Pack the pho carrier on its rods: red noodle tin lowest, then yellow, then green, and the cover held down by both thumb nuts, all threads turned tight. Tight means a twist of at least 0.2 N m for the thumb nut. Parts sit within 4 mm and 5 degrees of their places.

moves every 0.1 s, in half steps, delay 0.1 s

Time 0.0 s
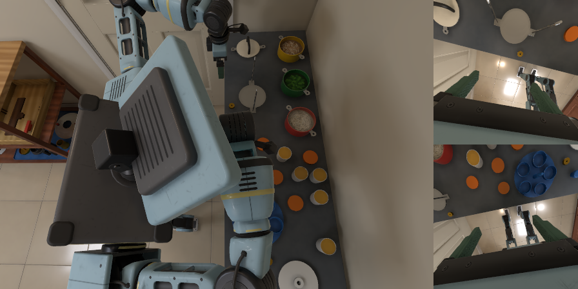C569 R503666300500600500501500400110e507622224 L494678399501600500501500400110e421626425

hold
B498502497
B494507489
B488514479
B483520470
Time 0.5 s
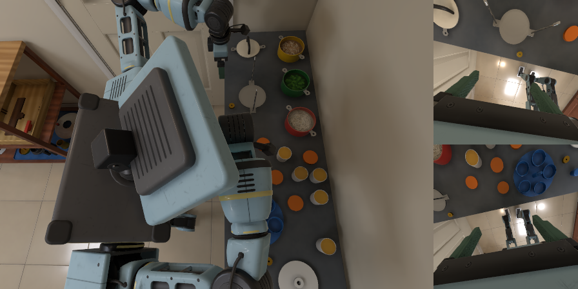C569 R502666299499600500499500400110e505622224 L495678399501600500498500400110e421626426

B479526462
B475531454
B473533450
B472534449
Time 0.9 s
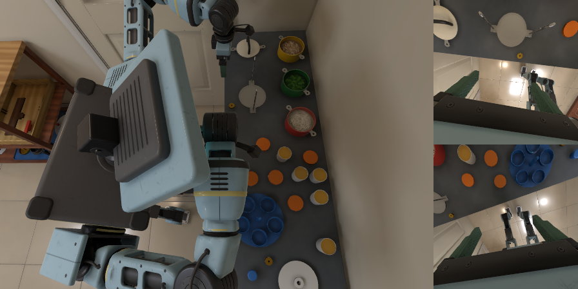C569 R494666301500600500487500401110e488622225 L499678400501600500486500401110e429626435

B472534449
B474532452
B477529456
B480525462
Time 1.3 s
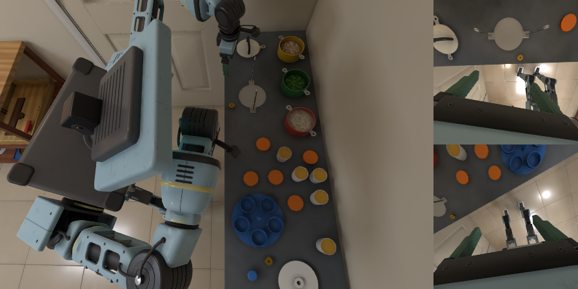C569 R483666304500600500472500404110e466622229 L503678402501600500471500404110e440626446

B484519471
B489513481
B495506490
hold
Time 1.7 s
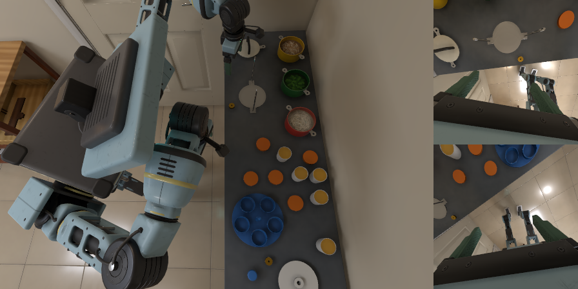C569 R478666306500600500464500407110e453622234 L506678402501600500463500407110e448626452

hold
hold
hold
hold
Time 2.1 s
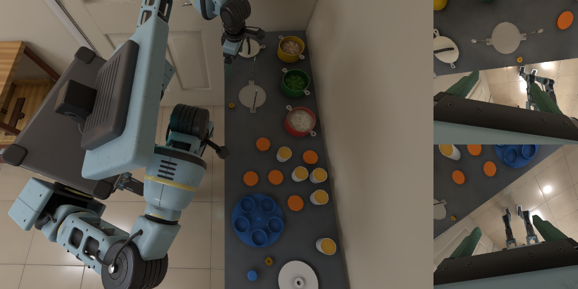C569 R479666305500600500464500407110e453622233 L507678401501600500463500407110e448626452

hold
hold
L519504483500506500460
L538508467500512500460
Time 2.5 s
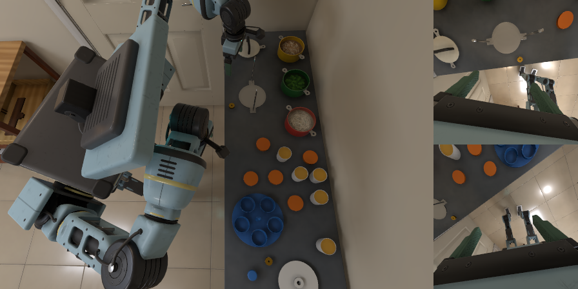C569 R478666306500600500464500407110e453622234 L507678401501600500463500407110e448626452

L547512461500514500460e558490474
L549512458500514500460e549462462
L549510456500514500460e549458456
L555512454500516498463e554462448
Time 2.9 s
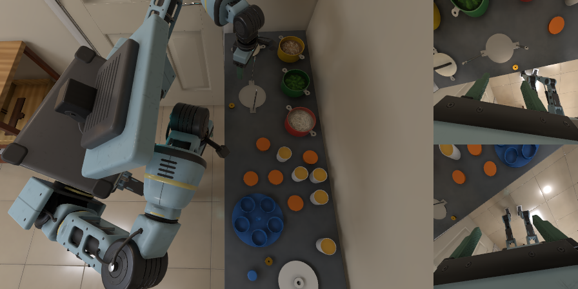C569 R479666306500600500464500407110e453622234 L517681392500600500453500412060e460623447

L566518445500520498500e564462435
L576524437500522500500
L581530428500524500500
L585534426498526498500
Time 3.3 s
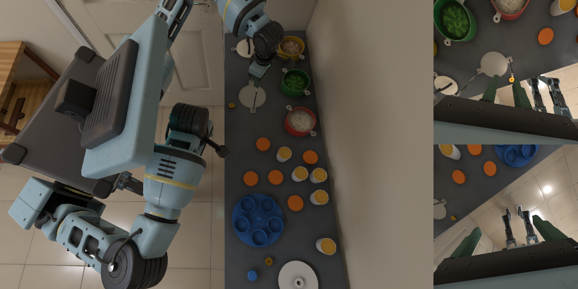C569 R478666306500600500464500407110e453622234 L532685379499600501441500420031e475615432

L587540426498526498500
L585546428500526498500
L583554428500524498500e575552421
L577562432500522498500e570578435
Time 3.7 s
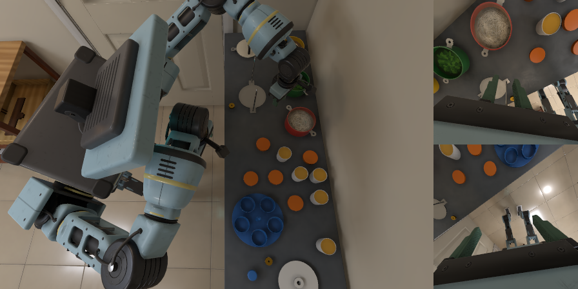C569 R478666306500600500464500407110e453622234 L551695363499600501426500433031e492617412

L564574445500520498500e556582446
L551578456498516498500e543572451
L530564476e526550468
L513546491500504498500
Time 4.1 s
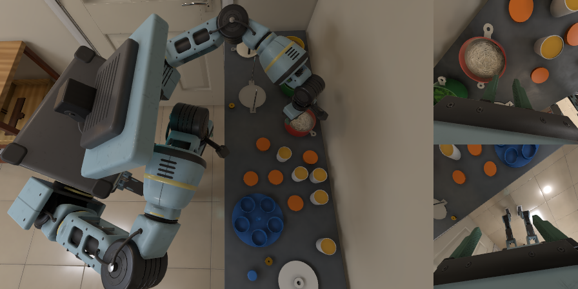C569 R479666306500600500464500407110e453622234 L564711352499600500418499442031e505634399

L506520496
hold
L500500500
L500500502
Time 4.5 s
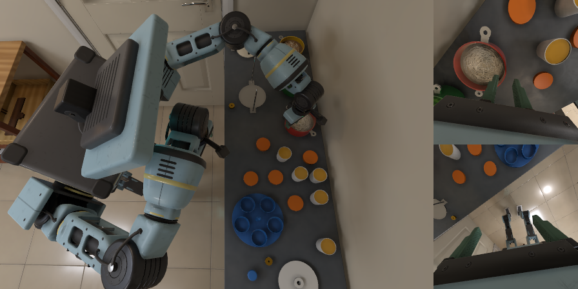C569 R478666306500600500464500407110e453622234 L565715351500600500418500443031e507638396

hold
hold
L504512498
L508532497500498500500
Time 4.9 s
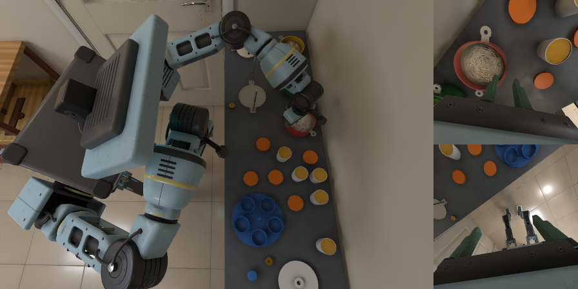C569 R478666306500600500464500407110e453622234 L565715351500600500418500443031e507637397

L506544498
L504542498
L502528498
L500512500
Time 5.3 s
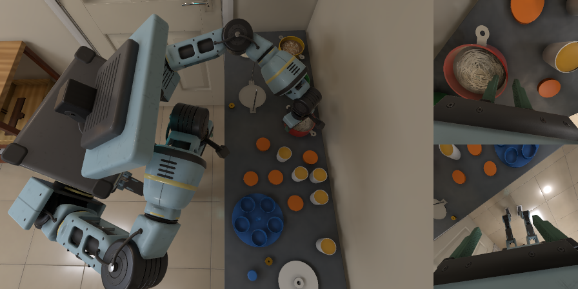C569 R479666306500600500464500407110e453622234 L566724351499600500418500443031e508642394

hold
hold
L500500500500500500469
hold
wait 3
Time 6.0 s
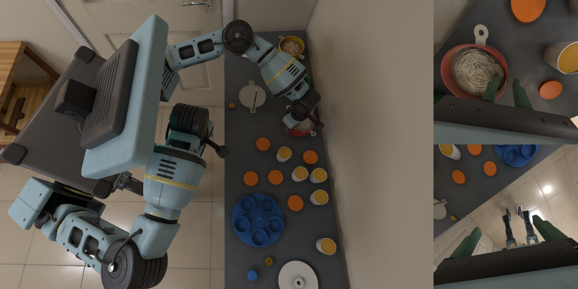C569 R478666306500600500464500407110e453622234 L566725351500600500418500443030e508643394

hold
hold
hold
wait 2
L500476500
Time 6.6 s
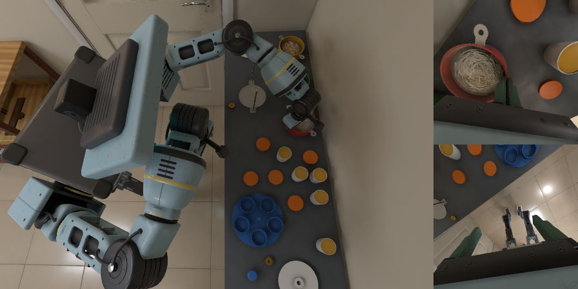C569 R478666306500600500464500407110e453622234 L566725351500600500418500442004e508643394

L496450504500502500500
L489420511502504498500
L477402522502508500500
L466396532500512500500
